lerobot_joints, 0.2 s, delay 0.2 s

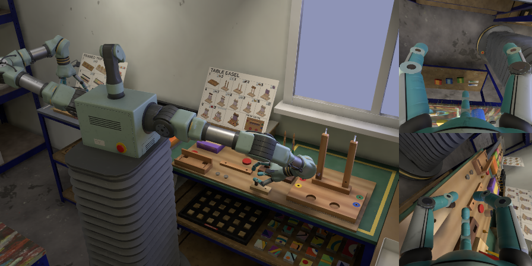R joints 12 85 -53 63 -53 107 73, 280 -508 94, 12 87 -47, 89 12 44, 34, tips 0 -25 147, 22 12 146, -21 13 147. L joints 37 113 -18 125 -102 118 -75, 243 459 351, 0 0 -100, 48 -88 0, 142, tips 0 82 147, 71 -41 147, -71 -41 147. Torso joints 376. Base. Camera -1095 -900 1131, 78 38 -50, 42 -91 -3
{"right_j1.pos": 12.3, "right_j2.pos": 85.2, "right_j3.pos": -53.1, "right_j4.pos": 63.3, "right_j5.pos": -52.6, "right_j6.pos": 106.7, "right_j7.pos": 72.8, "right_grip.pos": 24, "right_thumb_x.pos": 0.0, "right_thumb_y.pos": -24.8, "right_thumb_z.pos": 146.6, "right_index_x.pos": 21.8, "right_index_y.pos": 12.3, "right_index_z.pos": 146.4, "right_middle_x.pos": -21.5, "right_middle_y.pos": 12.5, "right_middle_z.pos": 146.7, "left_j1.pos": 37.2, "left_j2.pos": 113.0, "left_j3.pos": -18.0, "left_j4.pos": 125.4, "left_j5.pos": -102.3, "left_j6.pos": 118.0, "left_j7.pos": -75.4, "left_grip.pos": 100, "left_thumb_x.pos": 0.0, "left_thumb_y.pos": 82.0, "left_thumb_z.pos": 146.6, "left_index_x.pos": 71.1, "left_index_y.pos": -41.0, "left_index_z.pos": 146.5, "left_middle_x.pos": -71.1, "left_middle_y.pos": -41.0, "left_middle_z.pos": 146.6, "t1.pos": 376.3, "forward.pos": 0.0, "left.pos": 0.0, "turn_left.pos": 0.0}

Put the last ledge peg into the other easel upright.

{"right_j1.pos": 12.4, "right_j2.pos": 83.6, "right_j3.pos": -53.1, "right_j4.pos": 61.7, "right_j5.pos": -53.5, "right_j6.pos": 107.0, "right_j7.pos": 72.3, "right_grip.pos": 24, "right_thumb_x.pos": 0.0, "right_thumb_y.pos": -24.8, "right_thumb_z.pos": 146.6, "right_index_x.pos": 21.9, "right_index_y.pos": 12.3, "right_index_z.pos": 146.3, "right_middle_x.pos": -21.4, "right_middle_y.pos": 12.9, "right_middle_z.pos": 146.6, "left_j1.pos": 37.2, "left_j2.pos": 113.0, "left_j3.pos": -17.9, "left_j4.pos": 125.4, "left_j5.pos": -102.3, "left_j6.pos": 118.0, "left_j7.pos": -75.4, "left_grip.pos": 100, "left_thumb_x.pos": 0.0, "left_thumb_y.pos": 82.0, "left_thumb_z.pos": 146.6, "left_index_x.pos": 71.1, "left_index_y.pos": -41.0, "left_index_z.pos": 146.5, "left_middle_x.pos": -71.1, "left_middle_y.pos": -41.0, "left_middle_z.pos": 146.5, "t1.pos": 376.3, "forward.pos": 0.0, "left.pos": 0.0, "turn_left.pos": 0.0}
